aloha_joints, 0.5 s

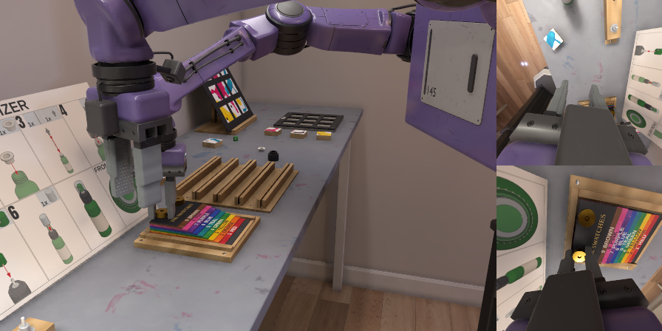R joints 98 6 56 54 -39 -82 158, 622 -69 916, 0 1 -100, -100 9 0, 24. L joints 119 21 47 63 -22 -93 98, 629 201 1062, 0 0 -100, 69 -72 0, 42. Torso joints 790. Base. Camera 553 752 1273, -11 -94 -32, -99 11 -1
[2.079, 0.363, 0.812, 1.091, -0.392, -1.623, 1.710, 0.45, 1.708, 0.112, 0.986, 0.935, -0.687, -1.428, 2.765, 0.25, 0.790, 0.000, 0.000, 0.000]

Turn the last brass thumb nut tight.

[2.081, 0.362, 0.813, 1.089, -0.389, -1.627, 1.710, 0.45, 1.665, 0.134, 1.081, 0.927, -0.759, -1.485, 2.190, 0.36, 0.788, 0.000, 0.000, 0.000]
